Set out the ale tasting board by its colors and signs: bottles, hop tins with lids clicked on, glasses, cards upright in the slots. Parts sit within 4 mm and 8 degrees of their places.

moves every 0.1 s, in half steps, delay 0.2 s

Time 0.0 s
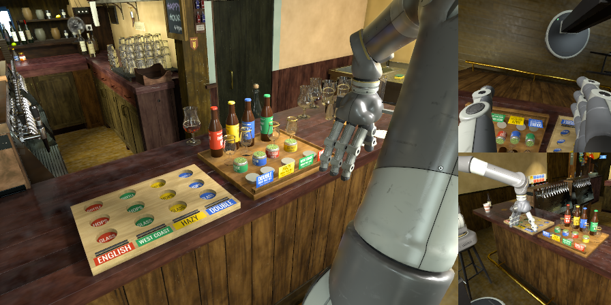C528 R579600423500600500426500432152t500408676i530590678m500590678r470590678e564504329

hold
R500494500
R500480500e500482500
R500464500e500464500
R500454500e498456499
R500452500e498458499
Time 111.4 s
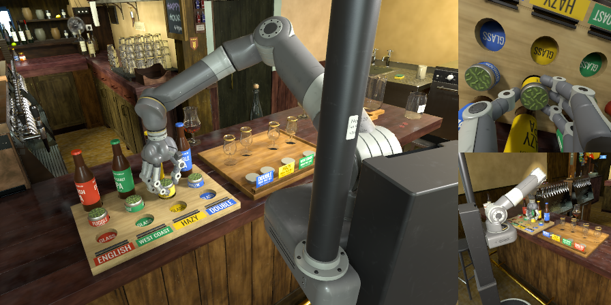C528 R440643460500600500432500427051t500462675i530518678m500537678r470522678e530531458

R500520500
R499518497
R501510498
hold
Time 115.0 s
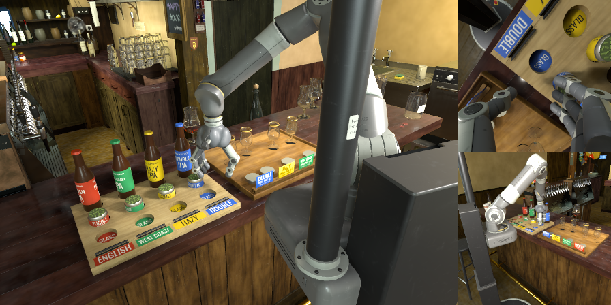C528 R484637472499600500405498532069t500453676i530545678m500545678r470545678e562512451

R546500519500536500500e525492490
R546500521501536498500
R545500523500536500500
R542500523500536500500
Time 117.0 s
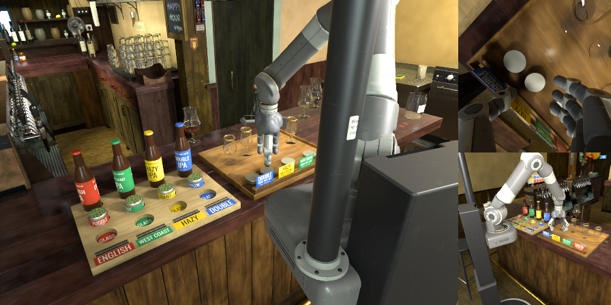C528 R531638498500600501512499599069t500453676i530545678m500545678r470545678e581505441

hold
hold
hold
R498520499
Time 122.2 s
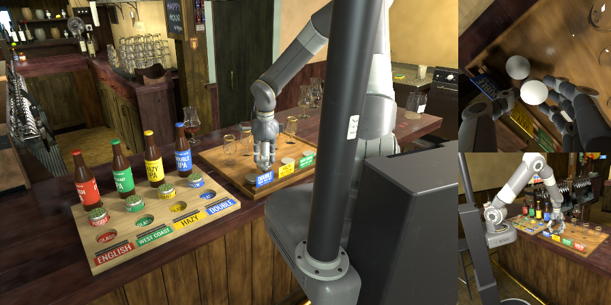C528 R526642495500600501505499600054t500460676i530524678m500537678r470520678e579506444

R418496441500464500500e462498503
R417496442500464500500e462500505
R417496442500464500500e461504507
R418496441498464499500
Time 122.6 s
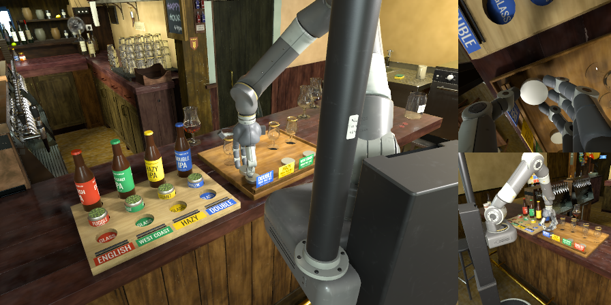C528 R508641483500600501478499598054t500460676i530524678m500537678r470520678e572505444

R415494441499462502500
R417496442499464502500
R418496441500464500500
R417494442500464500500e452516511
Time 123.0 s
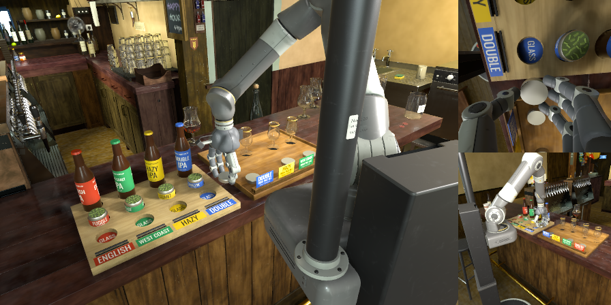C528 R489640469499600501451499587054t500460676i530524678m500537678r470520678e562506445

R417494442499464502500
R417496442499464502500
R418496441500464500500
R415496441500462500500
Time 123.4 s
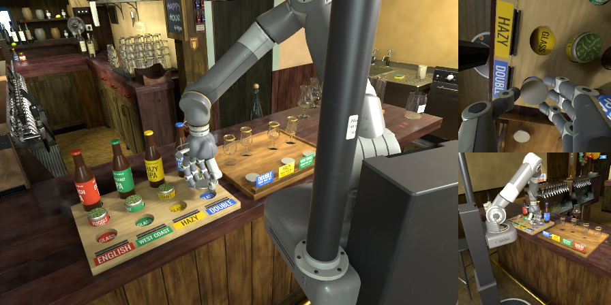C528 R471639456499600501429499570054t500460676i530524678m500537678r470520678e551509447

R415496446499464502500e441528506
R416496449499464502500e439532505
R413494454499464502500e436532499
R409494458501464503500e431534494
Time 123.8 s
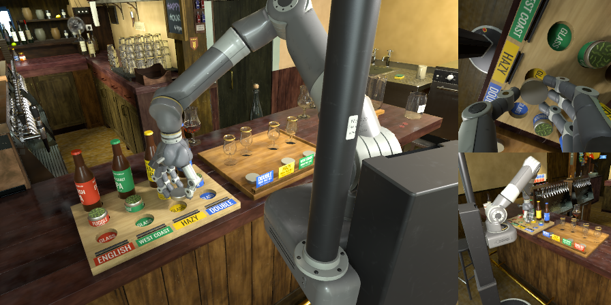C528 R452638444499600500412499547054t500460676i530524678m500537678r470520678e537514447

R404496467502462501500e429538493
R404496474500462500500e427544490
R404496478499464502500e428544484
R403496480501464503500e428546479
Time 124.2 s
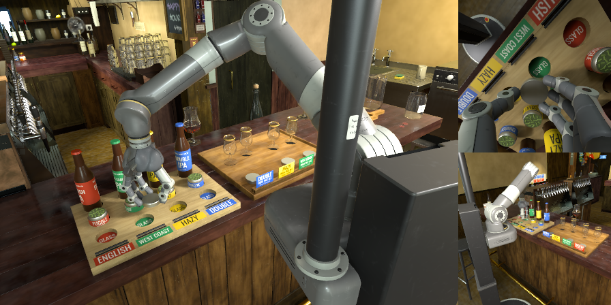C528 R431637435499600500402499520054t500460676i530524678m500537678r470520678e521522447

R402496482501464503500e426550474
R401496483501464503500e425552467
R407496484501466503500e428550461
R420500486502470501500e436550459
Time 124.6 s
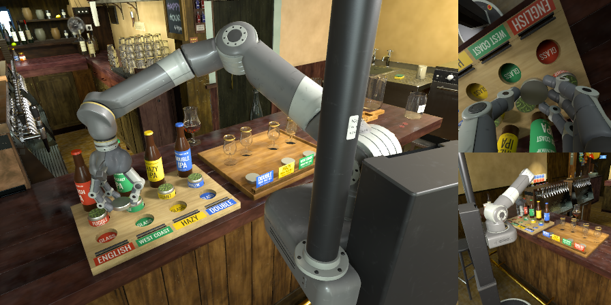C528 R409636431499600499400499492054t500460676i530524678m500537678r470520678e505533442

R448510492502480501500
R475518496501490503500
R493512501
hold
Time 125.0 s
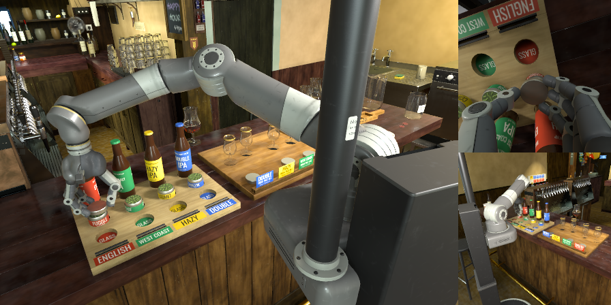C528 R394637428500600500404500473054t500460676i530524678m500537678r470520678e491544433

hold
hold
hold
hold
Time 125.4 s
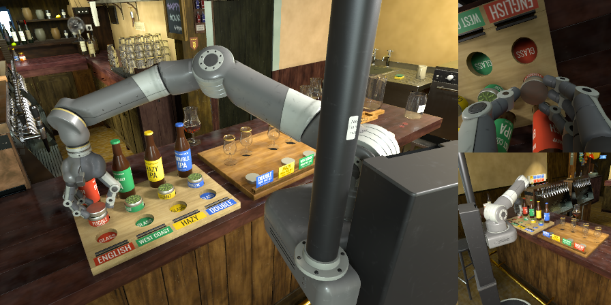C528 R394638428499600500404499472054t500460676i530524678m500537678r470520678e490545433

R498502499501500498500
R494504499502500496500
R496510500
R500516500
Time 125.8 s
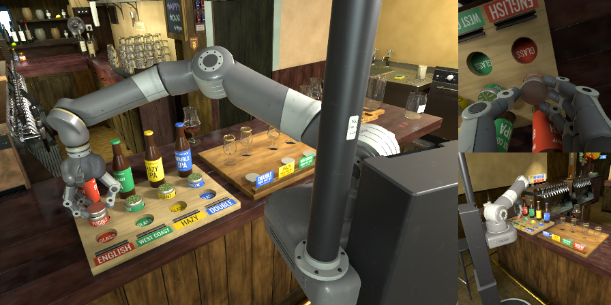C528 R393639428499600500404500472054t500460676i530524678m500537678r470520678e490545433

R502518501
R500516500
hold
R501506498t500504499i500500501r500499500
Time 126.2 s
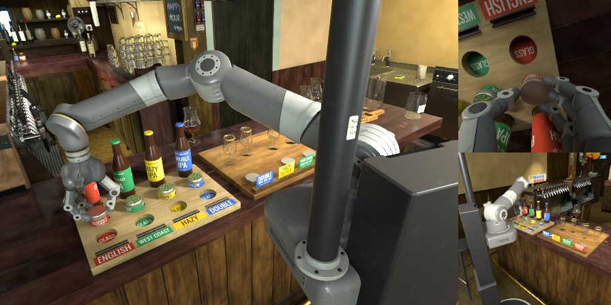C528 R393642428500600501404500472054t500460676i530524678m500537678r470520678e488547432

hold
hold
Rt500506499i500498500m500497499r500498500
Rt500515497i500493498m500493498r500494498
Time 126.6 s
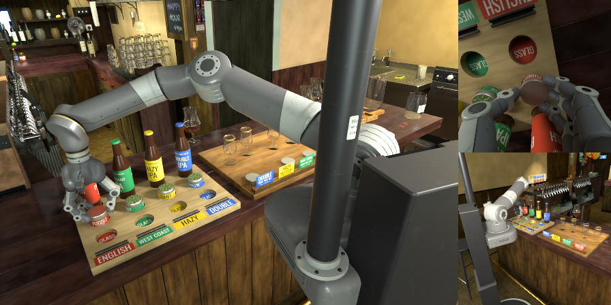C528 R393642428500600501404500472053t500460676i530524678m500537678r470520678e488547432

R500512500t500524493i500489496m500488497r500489496
R500520500t500528492i500487496m500485497r500487496
R500524500t500528491r500487496
R500530500m500485497
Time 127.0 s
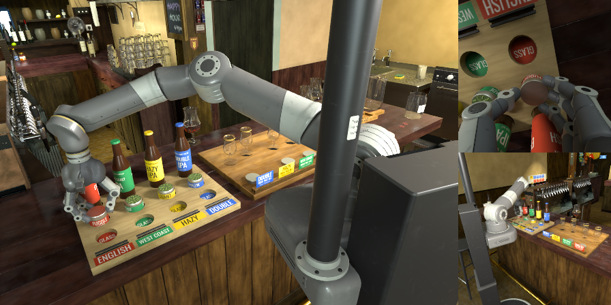C528 R393643428500600501404500472051t500461675i530522677m500536677r470519677e488548432

R500534500t500527492i500487496
R498540499
hold
R500538500
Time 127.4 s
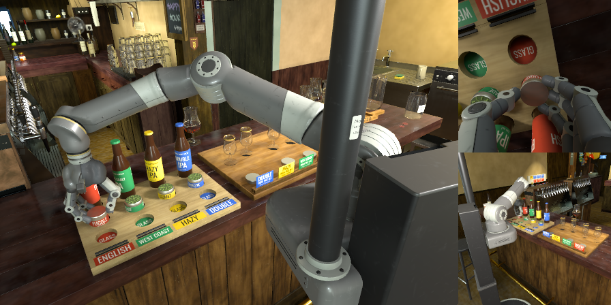C528 R393643428499600501404499472051t500462675i530522677m500536677r470518677e488548432

hold
hold
R500526500
R500512500
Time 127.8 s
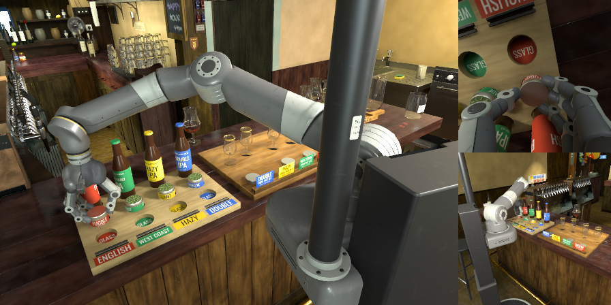C528 R393643428499600501404499472051t500461675i530521677m500535677r470518677e488548432

R500502500
R500492500
R500492500
hold
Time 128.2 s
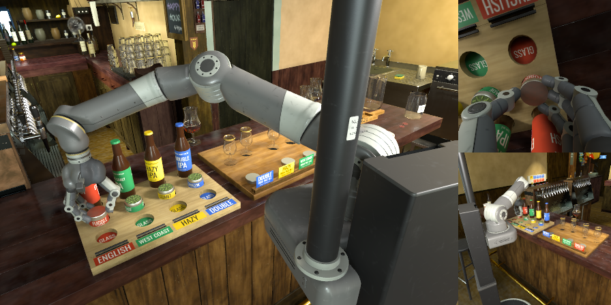C528 R393643428500600501404500472051t500462675i530522677m500536677r470518677e488547432

R501496498
hold
hold
hold
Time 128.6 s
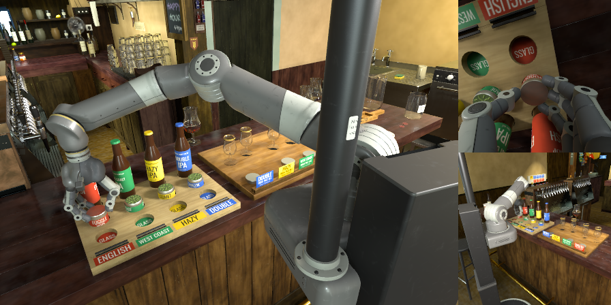C528 R393642428500600501404500472051t500462675i530522678m500536678r470519678e488547432

R500502500
R500506500t500520495i500490497m500489498r500490496
R500504500t500507499i500497499m500496500r500497499
Rt500499500i500501500m500501500r500501500
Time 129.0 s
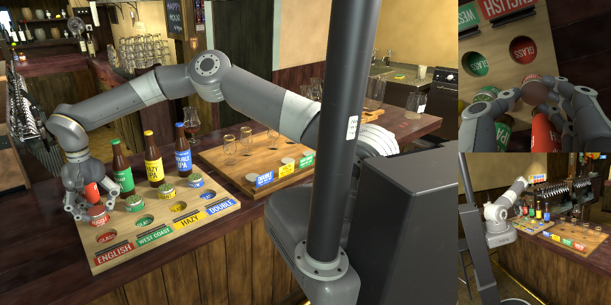C528 R393642428500600501404500472051t500462675i530522678m500536678r470519678e488547432

R500498500t500498500i500502500m500502500r500502500
Rt500497500i500503500m500503500r500503500
Rt500497500i500504500m500504500r500504500
Rt500488500i500516500m500510500r500520500
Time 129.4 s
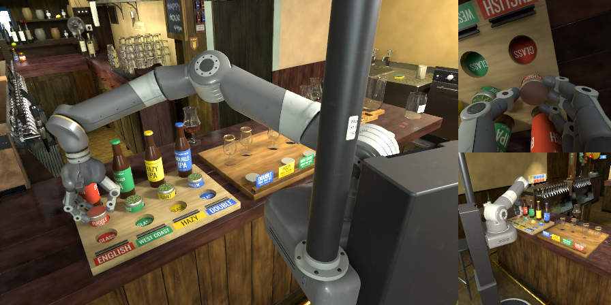C528 R393642428500600501404500472055t500459675i530524678m500538678r470520678e488547432

Rt500490500i500523500m500507500r500526500
R502496501t500494500i500517500m500503500r500520500
R502480501t500501500i500508500r500509500
R504464500t500504500
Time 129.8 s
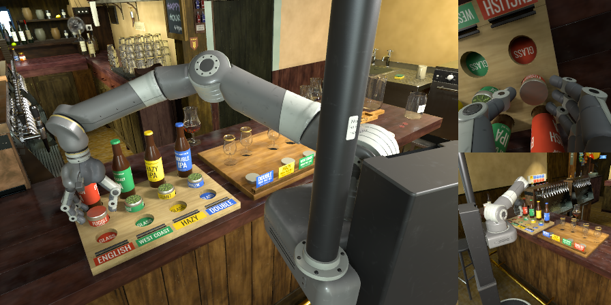C528 R393642428500600501404500472072t500450675i530541678m500546678r470540678e488547432

R515458496500506500500e518474509
R531462496500512500500
R552476495500524500500
R569490492500532500500
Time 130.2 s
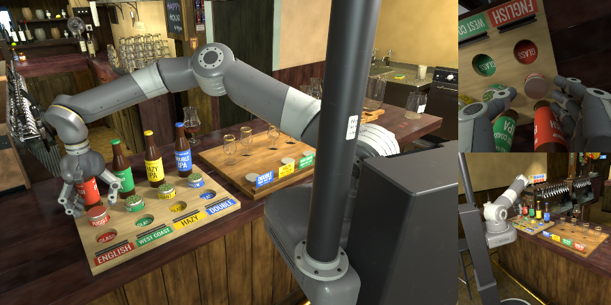C528 R395635427500600501403500475069t500453675i530545678m500545678r470545678e490543432

R579498495498536499500
R580500500498536499500
R579502508498536499500
R576502514498536499500e556466522
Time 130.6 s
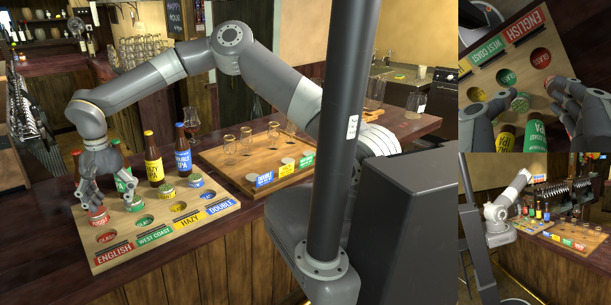C528 R410633426500600501400500499068t500453675i530545678m500545678r470545678e501532438

R574502522498536499500e556470522
R573502528500536500500e554470516
R570502535501536498500e554472514
R570502540499536497500
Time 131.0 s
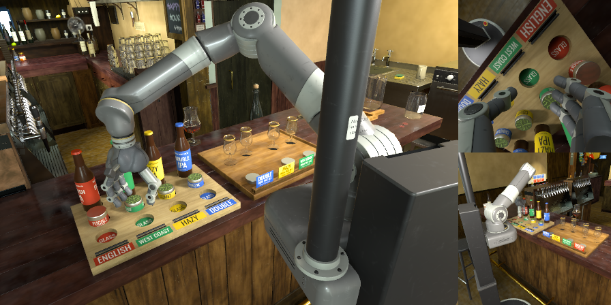C528 R427633430499600501404499527068t500453675i530545678m500545678r470545678e515523442

R568502543498536499500
R569502546500536500500
R570502544500536500500
R570502544500536500500
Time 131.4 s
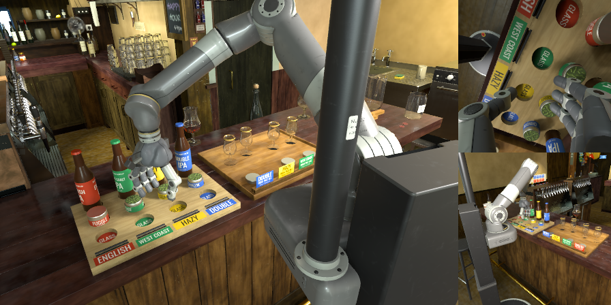C528 R443634439500600501415499553068t500453675i530545678m500545678r470545678e527516445

R570504544499536497500e550482503
R569504546499536497500e550484503
R569502546500536500500e548480498
R570502544500536500500e547480492
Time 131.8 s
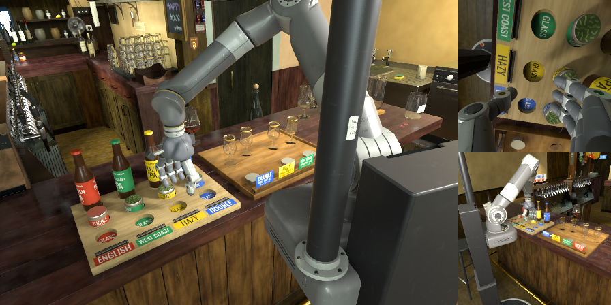C528 R458634449500600501434500575068t500453675i530545678m500545678r470545678e539511445

R570502542500536500500e545482491
R567502545501536498500e542484492
R567502545501536498500
R568504543500536500500
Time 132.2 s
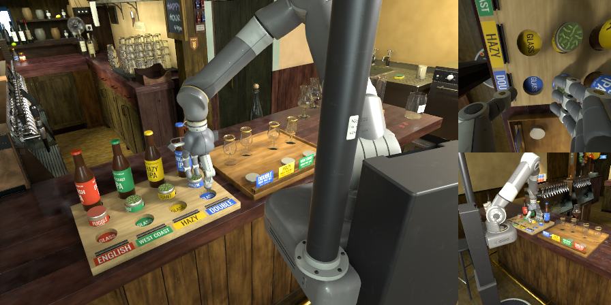C528 R474635459500600501457499590068t500453675i530545678m500545678r470545678e550506444

R570502544500536500500
R569502546500536500500
R570502544500536500500
R570504544501536498500e535494493
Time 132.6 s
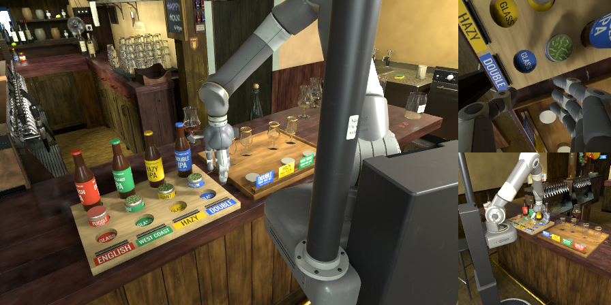C528 R489635469500600501484499599068t500453675i530545678m500545678r470545678e559503441

R568502543501534498500
R570502544500534500500
R565502544500534500500
R557504538500532500500
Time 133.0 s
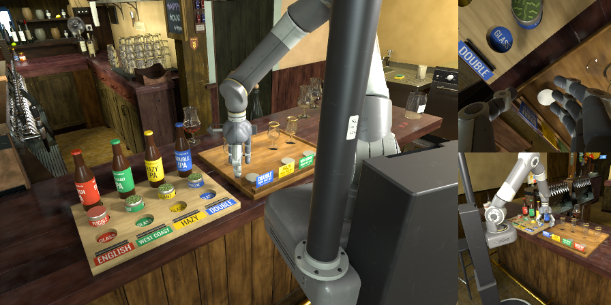C528 R503636478500600501509499600068t500453675i530545678m500545678r470545678e566502440

R541510525500522500500
R524514514501512498500
R510510507
hold
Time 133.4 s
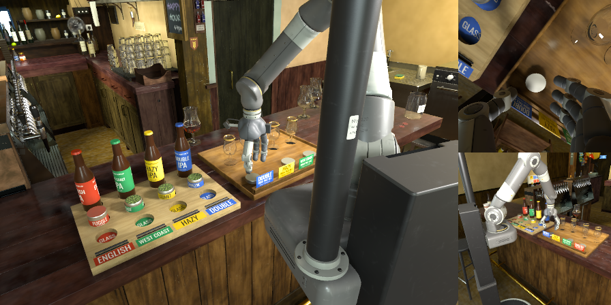C528 R516638486500600500532500595068t500453675i530545678m500545678r470545678e571501439

hold
hold
hold
R498520499500502500500
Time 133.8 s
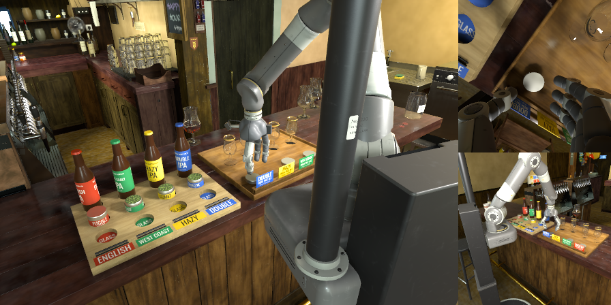C528 R516639487501600501533499594068t500453675i530545678m500545678r470545678e571502440

R498540499
R498550499e497526532
R499550502
R500540500
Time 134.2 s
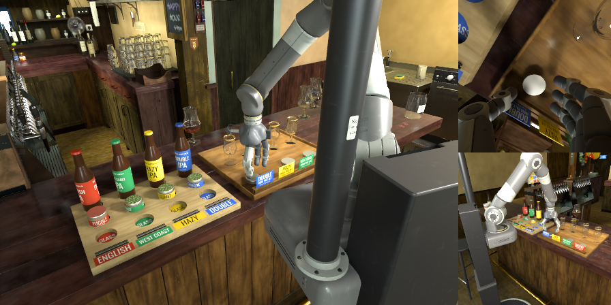C528 R516644487501600501534499594068t500453675i530545678m500545678r470545678e570504442

R500526500
R501512498
hold
hold
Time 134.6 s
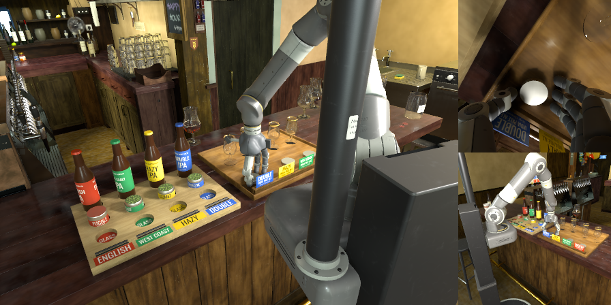C528 R516652487501600501534499594068t500453675i530544678m500545678r470545678e568509448

Rt500500501
R500500500500500500500t500504501i500496500m500496500r500496500
Ri500495500m500495500r500495500
Rt500505500i500495500m500495500r500495500
